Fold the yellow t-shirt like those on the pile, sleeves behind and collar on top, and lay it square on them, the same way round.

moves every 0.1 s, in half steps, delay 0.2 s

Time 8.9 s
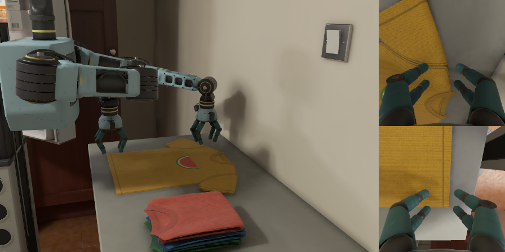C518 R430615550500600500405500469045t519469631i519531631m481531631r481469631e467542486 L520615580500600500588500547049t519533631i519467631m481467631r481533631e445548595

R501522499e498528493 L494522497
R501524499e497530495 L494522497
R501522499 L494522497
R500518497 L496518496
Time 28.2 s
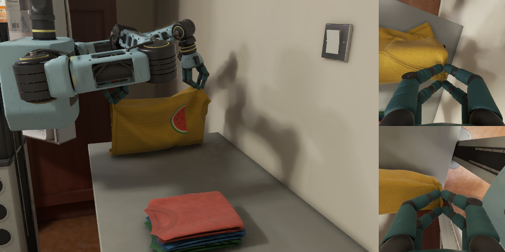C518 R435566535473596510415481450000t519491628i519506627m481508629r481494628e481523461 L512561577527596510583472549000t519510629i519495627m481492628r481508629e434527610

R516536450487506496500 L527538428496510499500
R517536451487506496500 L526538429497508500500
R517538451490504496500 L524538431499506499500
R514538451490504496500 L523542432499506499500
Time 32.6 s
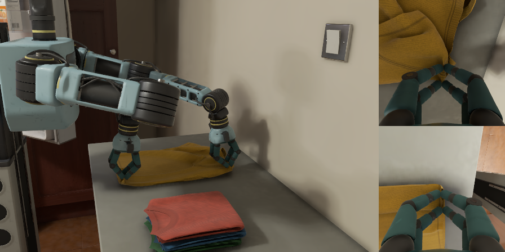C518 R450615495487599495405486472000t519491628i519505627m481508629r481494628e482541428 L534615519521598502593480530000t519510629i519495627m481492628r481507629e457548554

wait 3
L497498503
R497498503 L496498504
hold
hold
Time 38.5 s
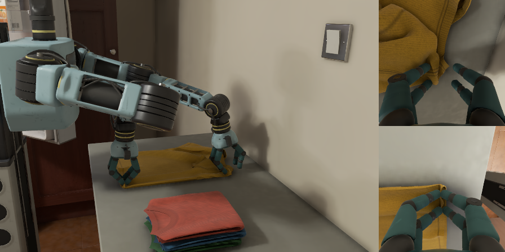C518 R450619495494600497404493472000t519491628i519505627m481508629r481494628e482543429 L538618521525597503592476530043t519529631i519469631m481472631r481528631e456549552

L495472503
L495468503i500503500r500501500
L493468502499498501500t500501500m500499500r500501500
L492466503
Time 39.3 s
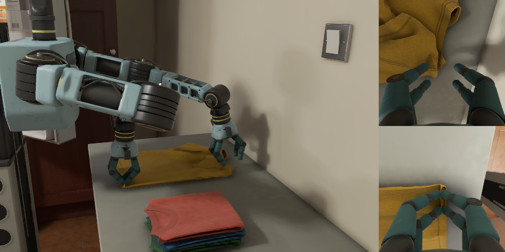C518 R450619495493600497404493472000t519491628i519505627m481508629r481494628e482543429 L537609521524597503592476532046t519530631i519468631m481470631r481530631e457545558

L479454530497488506500t500501500i500499500m500499500r500501500
L470454548498488509500
L465454563498488509500t500501500r500502500
L459454576496488510500r500501500
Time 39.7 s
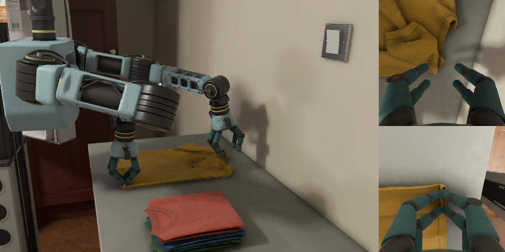C518 R450619495493600497404493472000t519491628i519505627m481508629r481494628e482543429 L535602525521598503591479537047t519531631i519468631m481469631r481531631e458542565

L454456585495488509500t500501500m500499500r500501500
L450456592496488507500r500501500
L447458595498488509500t500501500
L447460595498488509500
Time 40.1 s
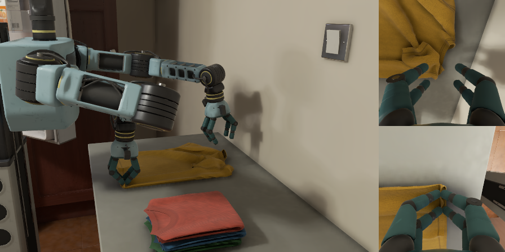C518 R450619495493600497404493472000t519491628i519505627m481508629r481494628e482543429 L529595535517598502589484543048t519532631i519468631m481468631r481532631e455540577

L450464592498490509500
L452468586499492507500
L459470576499492507500
L472480553
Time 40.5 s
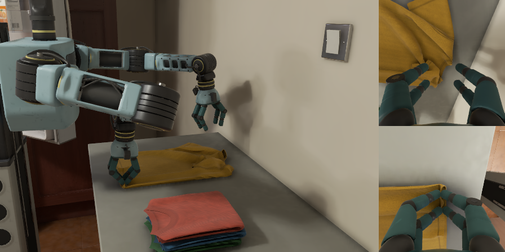C518 R450619495493600497404493472000t519491628i519505627m481508629r481494628e482543429 L520588553513599501586488549049t519533631i519468631m481468631r481532631e447537595

hold
hold
L497498500
hold
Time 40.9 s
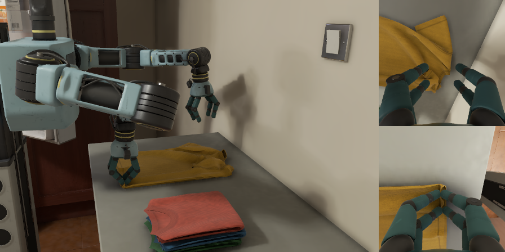C518 R450619496494600497404493472000t519491628i519505627m481508629r481494628e482543429 L516585561511599501585490552049t519533631i519468631m481468631r481532631e444537600

hold
hold
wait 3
L503500494501508499500t500501500i500499500m500499500r500501500
L507500490504514498500i500498500m500498500r500502500
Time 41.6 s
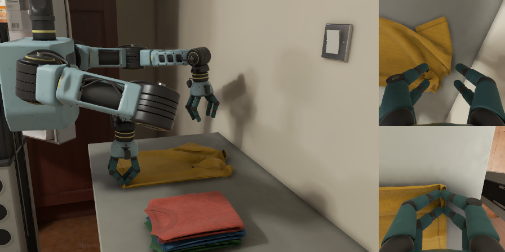C518 R450619496494600497404493472000t519491628i519505627m481508629r481494628e482543429 L516585561510599501585491552049t519533631i519468631m481468631r481532631e444536600

L508500485508522497500
L509500484508524497500t500502500i500498500m500498500r500502500
L510500482510528495500
L510502482510530495500t500502500i500498500m500498500r500502500
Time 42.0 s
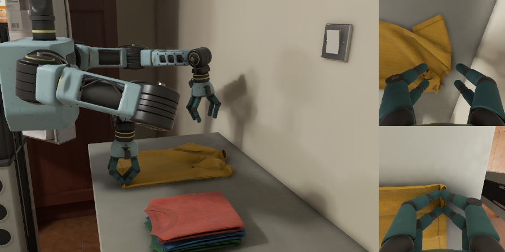C518 R450619496494600497404493472000t519491628i519505627m481508629r481494628e482543429 L517585560511599503589488544051t519533631i519466631m481466631r481534631e445536598

L512502481512532495500
L513502479512532495500t500501500i500498500m500498500r500502500
L513504479512534495500t500501500
L513506479512536495500t500502500i500498500m500498500r500502500
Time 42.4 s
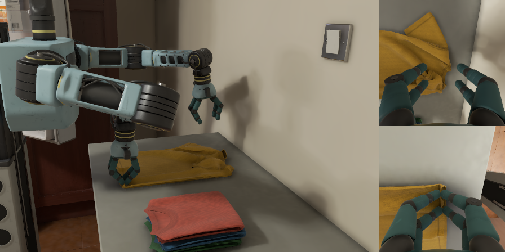C518 R450619496494600497404493472000t519491628i519505627m481508629r481494628e482543429 L519585557515599507595484527054t519535631i519465631m481465631r481535631e447536596

L513506479512538495500
L514506478514538494500t500502500i500498500m500498500r500502500
L514508478514540494500
L514510478514540494500t500502500i500498500m500498500r500502500
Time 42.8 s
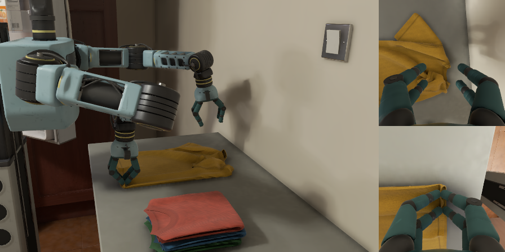C518 R450619496494600497404493472000t519491628i519505627m481508629r481494628e482543429 L522586554519598511598480505057t519537631i519463631m481463631r481537631e449535593

L514512478514542494500
L514514478514542494500t500502500i500498500m500498500r500502500
L514514478515542495500m500498500r500502500
L514514478515542495500t500502500i500497500m500497500r500502500
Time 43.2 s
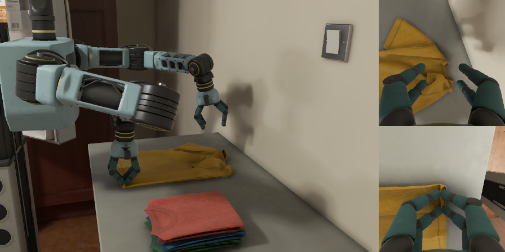C518 R450619495494600497404493472000t519491628i519505627m481508629r481494628e482543429 L525589550526596513595477477061t519539631i519462631m481462631r481538631e451535590

L513516479515542495500m500498500r500502500
L513516479514544494500t500502500m500498500r500502500
L513518479514544494500r500502500
L513518479514544494500t500502500i500498500m500498500r500502500
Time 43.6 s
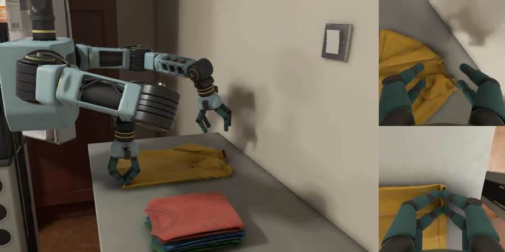C518 R450619495494600497404493472000t519491628i519505627m481508629r481494628e482543429 L528591546531594515587478455065t519541631i519459631m481460631r481540631e452536588

L514518481514542494500r500502500
L513520482514540494500t500502500i500498500m500498500r500502500
L513520482515538495500m500498500
L510522482517536493500i500498500m500498500r500502500
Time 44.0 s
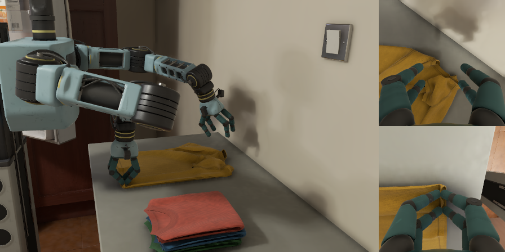C518 R450619495494600497404493472000t519491628i519505627m481508629r481494628e482543429 L531595543539591513570480431069t519543631i519458631m481458631r481542631e452537586

L510526482517532493500t500501500
L509532484515528495500t500501500i500498500m500498500r500502500
L509536484517526496500
L511538485517526496500t500501500
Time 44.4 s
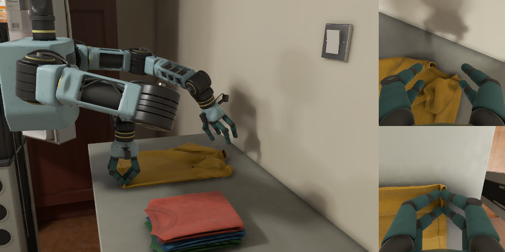C518 R450619495494600497404493472000t519491628i519505627m481508629r481494628e482543429 L533599540544589514554486417071t519544631i519456631m481456631r481544631e453538584

L509540487515526495500t500501500r500501500
L508540488514524496500t500502500i500499500m500499500r500501500
L505540488514522496500t500501500
L505538488513520498500t500501500i500498500m500499500r500501500
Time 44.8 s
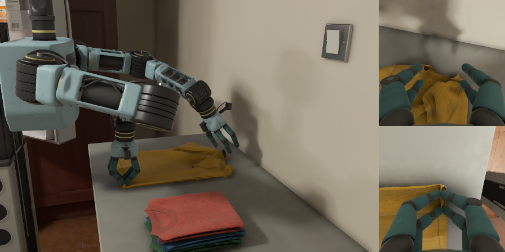C518 R450619495494600497404493472000t519491628i519505627m481508629r481494628e482543429 L535606537548586515541493409073t519545631i519456631m481455631r481545631e454541580

L505534488511518497500m500499500r500501500
L505530491508516497500
L503520494505512497500
L499510499504506498500
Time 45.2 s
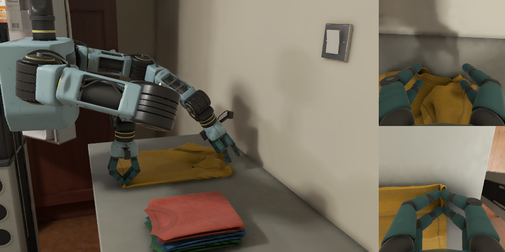C518 R450619495494600497404493472000t519491628i519505627m481508629r481494628e482543429 L537612535551584515531499405075t519546631i519454631m481455631r481545631e455544577

hold
L497498500
hold
hold
L500504500
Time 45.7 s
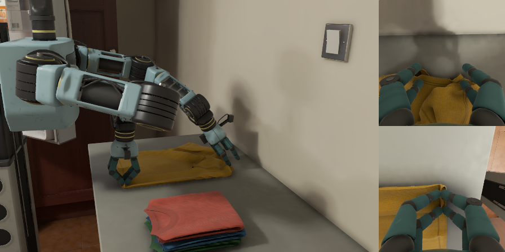C518 R450619495494600497404493472000t519491628i519505627m481508629r481494628e482543429 L537614535552584515528500404075t519546631i519454631m481455631r481545631e455544577

L501512501
L501518501
L501520501
L501520501
L500518503
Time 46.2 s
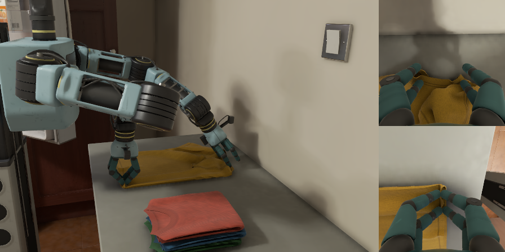C518 R450619495494600497404493472000t519491628i519505627m481508629r481494628e482543429 L537615535552584516528500404075t519546631i519454631m481455631r481545631e455545576

L500512503
hold
hold
hold
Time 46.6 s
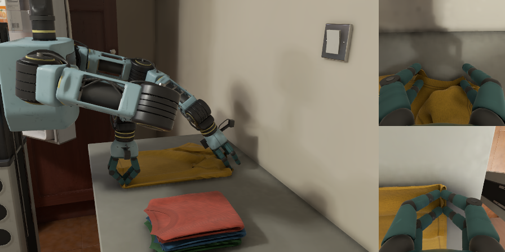C518 R450619495494600497404493472000t519491628i519505627m481508629r481494628e482543429 L538619536552584515528500404075t519546631i519454631m481454631r481546631e455547575

hold
L501500501m500499500
L503500503
L506500503
L506500503
L507500504
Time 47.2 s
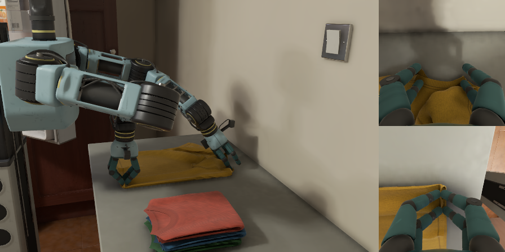C518 R450619495494600497404493472000t519491628i519505627m481508629r481494628e482543429 L538619536552584515528500404075t519546631i519454631m481454631r481546631e455547574

L509500505
L512500505
L514500505
L514500505
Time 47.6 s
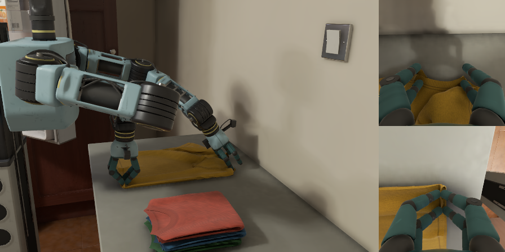C518 R450619495494600497404493472000t519491628i519505627m481508629r481494628e482543429 L540619537552584515528500404075t519546631i519454631m481454631r481546631e455547573

L516500506
L517500508
Rt500517491 L517500508
L519500506
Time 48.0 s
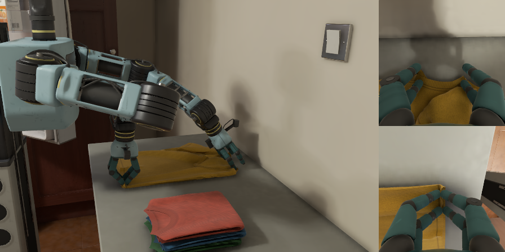C518 R450619495494600497404493472000t519491628i519505627m481508629r481494628e482543429 L542619537552584515528500404075t519546631i519454631m481454631r481546631e455548572

L520500507
L520500507r500500501
L517500508
L517500508
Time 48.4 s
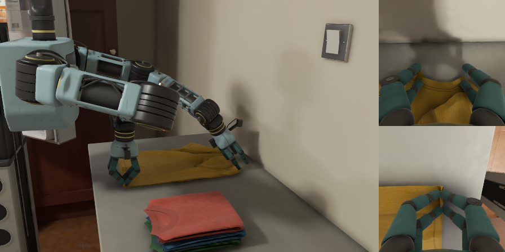C518 R450619495494600497404493472000t519491628i519505627m481508629r481494628e482543429 L546619538552584515528500404075t519546631i519454631m481454631r481546631e456548569

L517502508
L516502506r500499500
hold
hold
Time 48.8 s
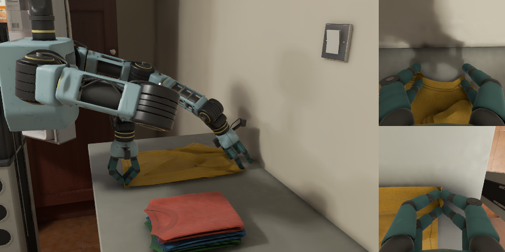C518 R450619495494600497404493472000t519491628i519505627m481508629r481494628e482543429 L549619539552584515528500404075t519546631i519454631m481454631r481547631e456549565

Lr500499500
L500500503r500498500
hold
Lm500501500
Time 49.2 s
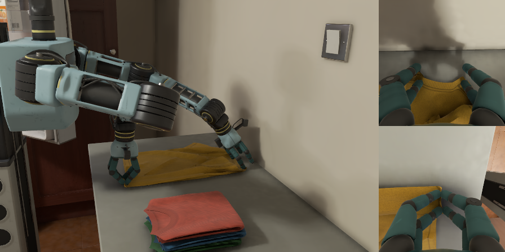C518 R450619495494600497404493472000t519491628i519505627m481508629r481494628e482543429 L551619540552584515528500404075t519546631i519454631m481454631r481547631e456549563

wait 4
R496500499
Rt500515493i500480488m500476486r500522487
R494498497t500510496i500486493m500482491r500516492
Rt500508497i500489495m500485493r500513494
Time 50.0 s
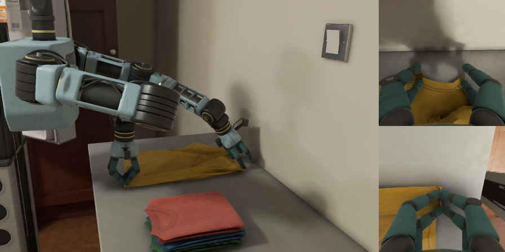C518 R450619495494600497404493472000t519491628i519505627m481508629r481494628e482543429 L551619540552584515528500404075t519546631i519454631m481454631r481546631e456549563

R493498499t500505498i500493497m500490495r500508496
Rt500497501i500505501m500501499r500496501
R493500499t500491502i500512503m500509501r500488502
Rt500490502i500514503m500511502r500486503
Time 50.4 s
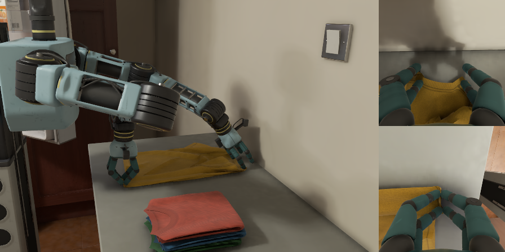C518 R449619495494600497404493472000t519491629i519506628m481509629r481494628e482543429 L551619540552584515528500404075t519546631i519454631m481454631r481546631e456549563

R494500497t500489501i500514502m500513502r500486502
Rt500493501i500509501 Lm500499500
R494498497t500495500i500507500m500506500r500494500
R494498500t500497500i500504500m500504500r500496500
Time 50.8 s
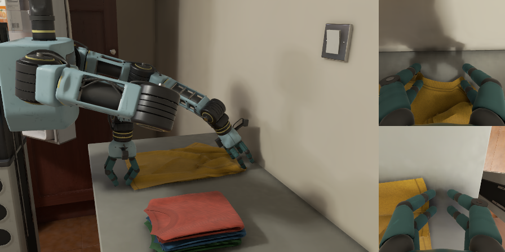C518 R449619495494600497404493472026t519478631i519520631m481521631r481479631e482543429 L551619540552584515528500404075t519546631i519454631m481454631r481546631e456549563

R494492500t500498500e503492497
R496486502501500501500t500498500i500502500m500502500e501488499
R499478501
R500476503503500503500i500502500m500502500r500498500
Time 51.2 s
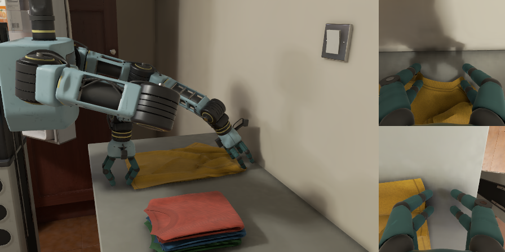C518 R448619495493600497404493472032t519476631i519524631m481524631r481476631e482543429 L551619540552584515528500404075t519546631i519454631m481454631r481546631e456549563

R500474503t500499500m500501500
R499474504504500501500t500499500i500502500m500502500r500498500
R499476504t500499500
R500476506504500501500t500499500r500499500
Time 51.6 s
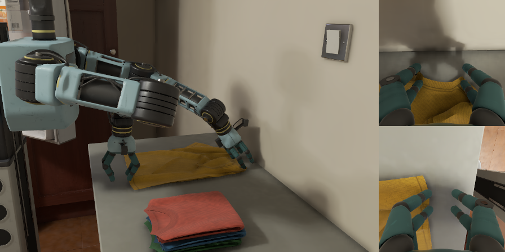C518 R448615495492600499404492472035t519474631i519526631m481526631r481474631e482541428 L551619540552584515528500404075t519546631i519454631m481454631r481546631e456549563

R501480511506500503500t500499500
R501482520510500504500 Lm500500501
R501484541513500504500
R503486562516500503500t500499500i500501500m500501500r500499500
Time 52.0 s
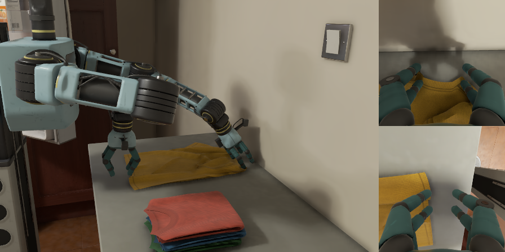C518 R448611497491600503404492472038t519473631i519527631m481527631r481473631e482539427 L551619540552584515528500404075t519546631i519454631m481454631r481546631e456549563

R505488585517502502500
R507488600520502502500
R506490610520502502500e505508569 Lm500500499
R506492613520500502500r500499500
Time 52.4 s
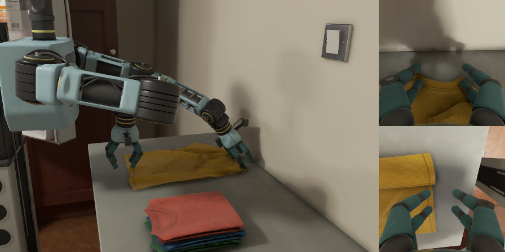C518 R449608509490599512404493472039t519472631i519528631m481527631r481473631e483541433 L551619540552584515528500404075t519546631i519454631m481454632r481546631e456549563

R506496607517500502500
R507500600517502502500
R508508596514502499500
R510516594513502498500
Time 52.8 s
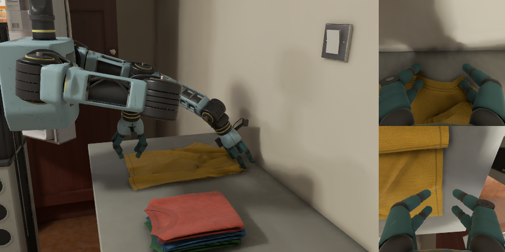C518 R451608526488597520404495471039t519472631i519528631m481528631r481472631e483542442 L551619540552584515528500404075t519546631i519454631m481454631r481546631e456549563

R508524590513500498500
R507530582513500498500
R506532565511500497500
R504530547511502497500
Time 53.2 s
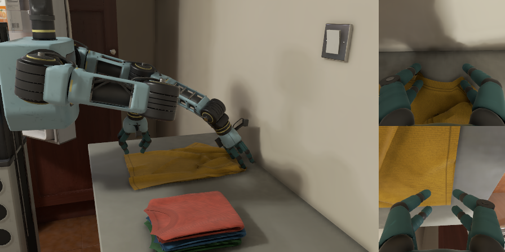C518 R452610541489596527404497471039t519472631i519528631m481528631r481472631e482545453 L551619540552584515528500404075t519546631i519454631m481454631r481546631e456549563

R503528527
R501524511 Lr500499501
R500522503
R499520499
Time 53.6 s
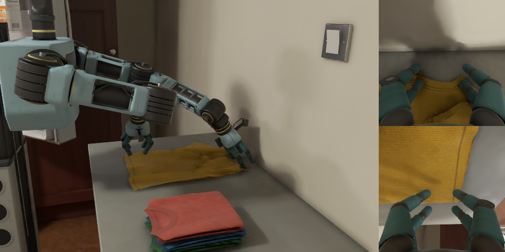C518 R454615549490594532404499472039t519472631i519528631m481528631r481472631e479549459 L551619540552584515528500404075t519546631i519454631m481454631r481546631e456549563

R499518499
R499514499 L497502500r500499500
R499510499 Lm500500501
hold
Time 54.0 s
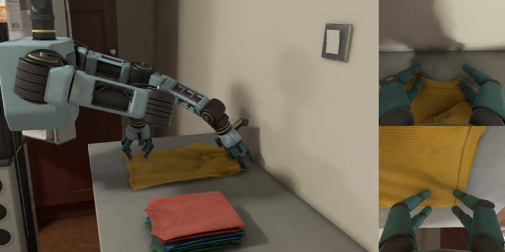C518 R453619549490594532404500472039t519472631i519528631m481528631r481472631e479551460 L551619540552584515528500404075t519546631i519454631m481454631r481546632e456549563

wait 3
Lr500499500
hold
Lm500500499
R496502499t500499500
R493502496
R490502496i500501501 Lr500499500
